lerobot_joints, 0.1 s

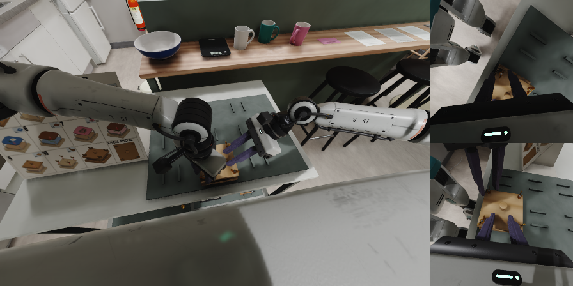R joints 60 65 -82 121 -82 48 -46, 355 -102 75, 0 66 -75, 100 0 0, 38. L joints 94 11 -104 115 -92 76 -127, 304 -6 81, -1 0 -100, 78 63 0, 38. Torso joints 371. Base. Head -10 57. Camera 137 -12 526, 53 -10 -84, -18 -98 0
{"right_j1.pos": 60.2, "right_j2.pos": 64.5, "right_j3.pos": -81.6, "right_j4.pos": 121.5, "right_j5.pos": -82.0, "right_j6.pos": 47.8, "right_j7.pos": -45.7, "right_grip.pos": 29, "left_j1.pos": 94.0, "left_j2.pos": 10.9, "left_j3.pos": -104.2, "left_j4.pos": 115.2, "left_j5.pos": -91.7, "left_j6.pos": 76.0, "left_j7.pos": -127.1, "left_grip.pos": 30, "t1.pos": 370.8, "forward.pos": 0.0, "left.pos": 0.0, "turn_left.pos": 0.0, "pan.pos": -10.5, "tilt.pos": 57.4}

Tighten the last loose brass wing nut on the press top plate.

{"right_j1.pos": 59.7, "right_j2.pos": 63.7, "right_j3.pos": -82.6, "right_j4.pos": 120.7, "right_j5.pos": -83.8, "right_j6.pos": 48.0, "right_j7.pos": -45.3, "right_grip.pos": 30, "left_j1.pos": 93.5, "left_j2.pos": 11.1, "left_j3.pos": -104.1, "left_j4.pos": 115.1, "left_j5.pos": -92.3, "left_j6.pos": 76.2, "left_j7.pos": -101.2, "left_grip.pos": 30, "t1.pos": 372.0, "forward.pos": 0.0, "left.pos": 0.0, "turn_left.pos": 0.0, "pan.pos": -10.4, "tilt.pos": 57.3}
